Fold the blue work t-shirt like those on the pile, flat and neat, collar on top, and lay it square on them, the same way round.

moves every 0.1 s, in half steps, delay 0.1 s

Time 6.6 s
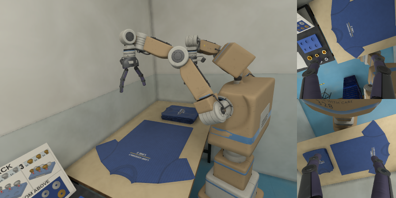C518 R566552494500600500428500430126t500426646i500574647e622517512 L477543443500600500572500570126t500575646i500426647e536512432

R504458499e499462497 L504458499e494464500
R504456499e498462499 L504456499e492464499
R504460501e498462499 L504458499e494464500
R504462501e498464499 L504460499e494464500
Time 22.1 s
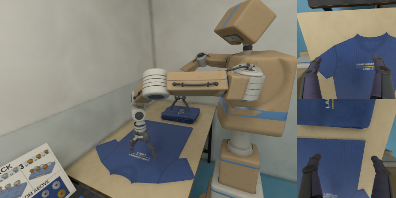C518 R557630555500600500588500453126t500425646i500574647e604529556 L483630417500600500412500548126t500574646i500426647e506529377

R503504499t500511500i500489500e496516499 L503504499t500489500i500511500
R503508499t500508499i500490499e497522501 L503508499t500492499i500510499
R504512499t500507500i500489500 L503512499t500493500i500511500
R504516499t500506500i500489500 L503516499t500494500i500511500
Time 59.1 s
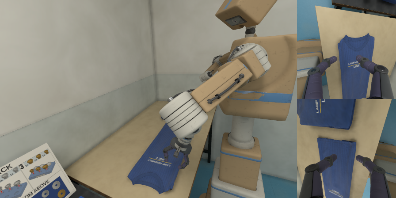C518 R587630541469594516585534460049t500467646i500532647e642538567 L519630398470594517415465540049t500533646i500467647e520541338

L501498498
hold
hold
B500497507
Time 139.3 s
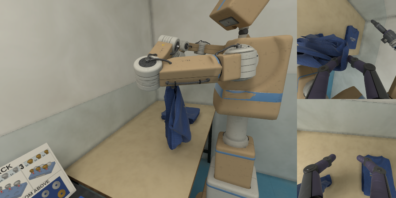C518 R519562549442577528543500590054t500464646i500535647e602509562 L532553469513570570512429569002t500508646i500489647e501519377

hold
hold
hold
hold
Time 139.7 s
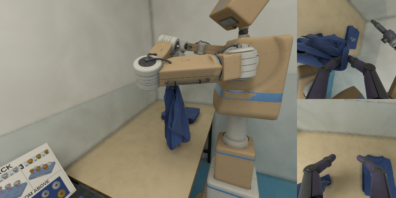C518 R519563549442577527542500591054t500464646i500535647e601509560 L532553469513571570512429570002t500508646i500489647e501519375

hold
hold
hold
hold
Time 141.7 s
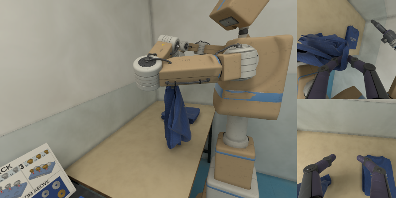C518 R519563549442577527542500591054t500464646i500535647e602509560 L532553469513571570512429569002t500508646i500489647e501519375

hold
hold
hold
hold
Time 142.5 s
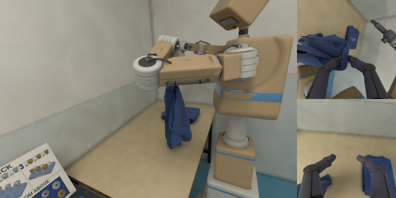C518 R519563549442577527542500591054t500464646i500535647e602509560 L532553469513571570512429569002t500508646i500489647e501519375

hold
hold
hold
hold
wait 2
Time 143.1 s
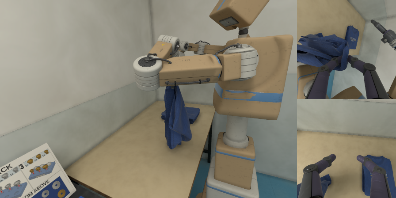C518 R519563549442577527542500591054t500464646i500535647e602509560 L532553469513571570512429569002t500508646i500489647e501519375

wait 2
R504498499t500497500i500503500
R504498499498502499500e502494501 L503494499498498499500e501488498
R505500498e504492501 L501492498499496497500e502482494
R507500498496502501500e504492501 L499492497497494497500e501484498
R506502500494502500500i500501500e506494502 L499492496497494497500e501486503
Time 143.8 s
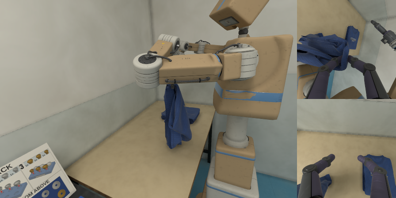C518 R519563549442577527543501590059t500462646i500537647e602507560 L532552469512571569511430570002t500508646i500489647e501516375

R506502500494502500500e506494502 L501490498497494497500
R508502501494504500500e506494502 L499490497495492496500
R510504501494506500500e506496502 L499488497495490496500e502476507
R510504501491506501500e507496504 L499486497493490496500e503468503
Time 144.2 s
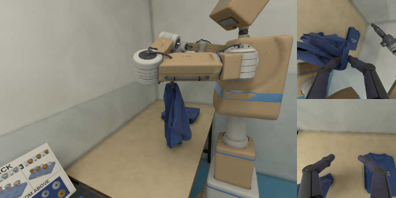C518 R520564549443578525545505589060t500461646i500538647e604506561 L531551468511573568505432573002t500507646i500489647e501513375

R511504499489504501500e509498505 L497486497494488494500e504470501
R513506500487506500500e509500505 L497484497492486493500e504472508
R513508500487506500500e509500505 L495484496492486493500e506470508
R512508502487506500500 L495484496492486493500e507466504
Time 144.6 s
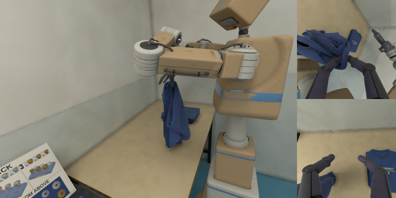C518 R523566549444580521550513586060t500461646i500538647e607505563 L530548468508576564494436577002t500507646i500489647e502504377

R513508500487508500500 L495482496490484492500e508466509
R515508501485508499500 L495480496490482492500e509464510
R515510499484508499500 L493480496491482490500e511464506
R515510501484508499500 L493482496489482490500e510466508
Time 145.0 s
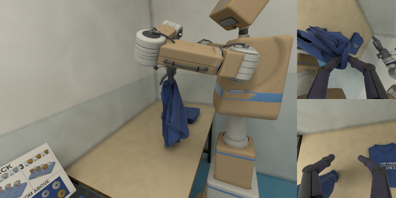C518 R525569550445582515555522581060t500461646i500538647e610507565 L528545467505580559481442579002t500507646i500489647e504496378

R513508500485508499500 L493482496488480492500e511464510
R513508498485508501500 L495482496490480492500e514462509
R515508499483508500500 L495482496490482492500e514468509
R515508499484510499500 L493482496489482490500e514470509
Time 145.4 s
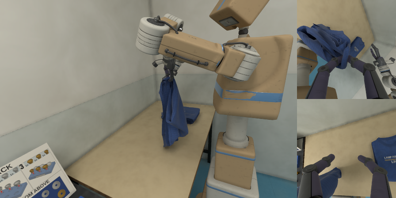C518 R527571550446584509559530575060t500461646i500538647e613508566 L526542467502584554467450580002t500507646i500489647e506490379

R513508498485510499500 L494482494489482490500e516470510
R512508496485508499500 L494480494490482492500e515472512
R514508496485508499500 L493482496490482492500e517472512
R513506498485508501500 L493484496490482492500e517472512
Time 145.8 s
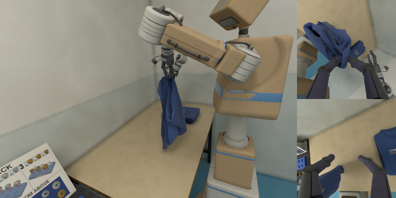C518 R530574550447585503564538567060t500461646i500538647e616511568 L524539466501588547453459578002t500507646i500489647e510483381

R513506498483508500500e513520506 L496484494491480490500e517474512
R512506496484508499500 L496484494491480490500e518474515
R512508496485508499500 L494484494490480492500e519474513
R513506494485508501500 L494484494494478494500e518478510
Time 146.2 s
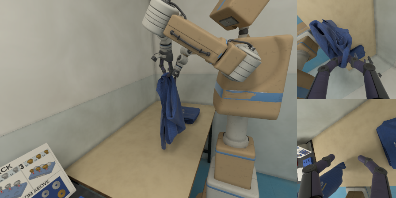C518 R532576550448585496568545557060t500461646i500538647e620514570 L522536466501592540439469573002t500507646i500489647e514477383

R513506494483508500500 L494484494498476495500e516480503
R513506494484510499500 L494482492499474497500e516480501
R513506494485510499500 L496484492499474497500e515482505
R513504494485508499500 L494484492497474497500e513486506
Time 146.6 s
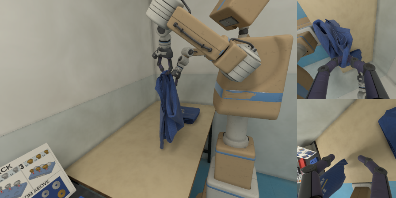C518 R535578549447584489572551547060t500461646i500538647e624516571 L520533465498593537426474562002t500507646i500489647e518472384

R511504493484508499500 L494484494497474497500e514484507
R511506493484508499500 L494484494499474497500e518480504
R511504493485508499500 L494484492499474497500e518484504
R511502491484508499500 L496484492499474497500e514488507
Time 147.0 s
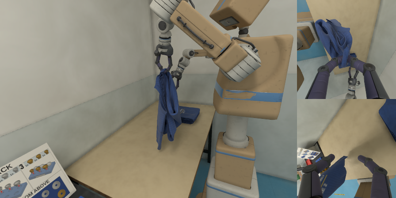C518 R537580548447583482575556534060t500461646i500538647e628519571 L518530464492594534413477544001t500507646i500489647e522467385

R511504491482508496500 L494484492499472497500e516486508
R511504493483508494500 L494484492499472496500e521482507
R511504491484508492500 L496486492499474496500e518484508
R511502491484508492500 L496486492499474497500e520484511
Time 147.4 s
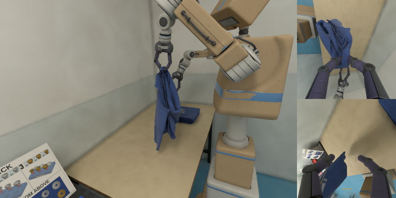C518 R539581547448582475579557524060t500461646i500538647e630520572 L517527463489594531406479528001t500507646i500489647e525464385

R510502491485508495500 L494486492497474497500e521484512
R510504491483508494500 L494486492497474497500e520488515
R510504491483508494500 L496488492499474497500e516492516
R510502491483508494500 L496488494499474497500e516490514
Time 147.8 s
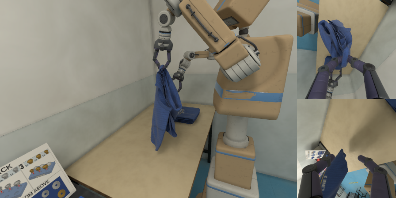C518 R541582545450581468583555511060t500461646i500538647e631521572 L516525462485595527402482509001t500507646i500489647e530461387

R510502489483506494500 L496490494499472497500e520488515
R510502489485506495500 L496490494499474497500e518490517
R510504489483508494500 L498490495499474497500
R510502489484508492500 L498492495499472496500
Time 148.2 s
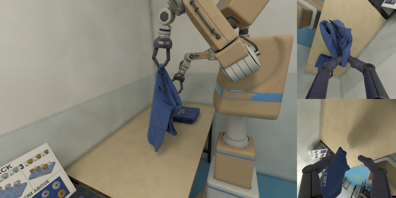C518 R543584544452578461585552500060t500461646i500538647e632523572 L514523462482596523402484490001t500507646i500489647e534458390

R510502489484508492500 L496494494501470496500e510498514
R511502487483508494500 L496494492503468497500e514494507
R511502487483508494500 L498492493506468496500
R511502487483508494500 L498492493506468496500
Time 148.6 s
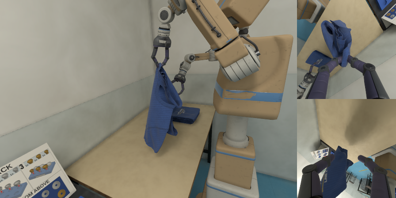C518 R545585542453575454588547488060t500461646i500538647e633524572 L513522461480596519406487468001t500507646i500489647e536457392

R508502488485506495500 L498494495506468496500e509498510
R508502488485506495500 L497494497506468496500
R509502486483508494500 L498492495505468498500e509496510
R509502486483508494500 L498494493505468498500e507498511
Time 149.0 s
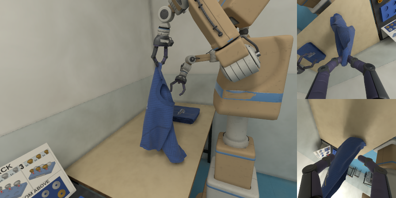C518 R547586539454571446589540476060t500461646i500538647e635527572 L512521461479596518418493443001t500507646i500489647e538456393

R512502485483508494500 L498496493506468496500
R510500484485508495500 L499496496504468495500e506500513
R507500486485506495500 L499494496504470495500
R508500488485506495500 L499494496505472498500e509498511
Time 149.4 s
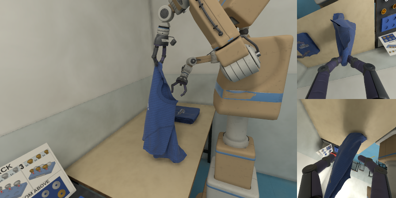C518 R549587537454566441589533467060t500461646i500538647e637528572 L512521460478596516432496426001t500507646i500489647e539456394

R509500486487506495500 L498496495505474498500
R507500486489506494500 L499496496503476497500
R506498487489504496500 L499496496503478497500
R506498489491504497500 L499498496503480497500
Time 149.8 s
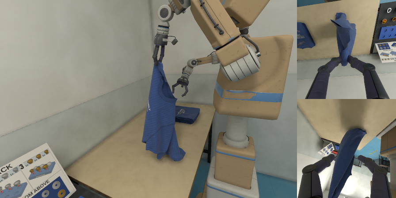C518 R550587535453562437588526460060t500461646i500538647e638530572 L511520460477596514448500414001t500507646i500489647e540456395

R505498491491504497500 L499498496503482499500e506498506
R503498491492504497500 L501498496503484499500
R505498491494504498500 L501496496503488499500e507498504
R505498491494502498500 L501496496503490499500
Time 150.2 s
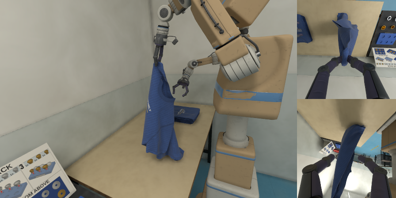C518 R551587533453558434587520456060t500461646i500538647e640531571 L511520460477597513462503408001t500507646i500489647e541456396

R503498492494502498500 L501496496503490499500
R502498494 L501498496503492499500
R502498494498502499500
L502498494500498500500
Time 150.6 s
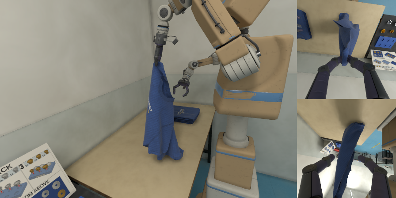C518 R552588532453557433587518454060t500461646i500538647e640532571 L510520460477597512467504406001t500507646i500489647e541456397

hold
L501496496
hold
hold
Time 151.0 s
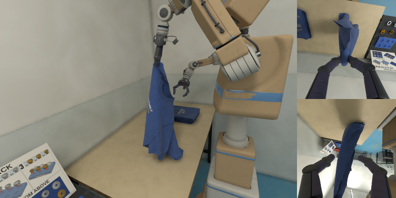C518 R552588532452556433587517453060t500461646i500538647e640532571 L510520460477597512468504405001t500507646i500489647e541456397

hold
R499496496 L502498494
R498496493 L501498492
hold
L502498494
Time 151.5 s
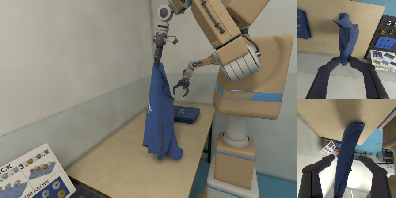C518 R551588532452556433587517453060t500461646i500538647e640532571 L510520460477597512468504405001t500507646i500489647e541456396

hold
hold
hold
hold
